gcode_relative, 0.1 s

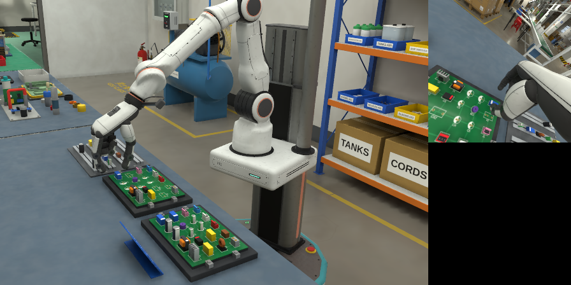R 609 -128 73, 1 1 -100, 94 -35 0, 28, tips 21 32 176, 22 102 178, 9 61 105, -14 56 92, -30 55 83. Base. Camera 1356 882 605, -72 -60 -35, -64 76 3

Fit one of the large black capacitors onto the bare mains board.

G91 G1 X-4.4 Y-21.6 Z-0.1
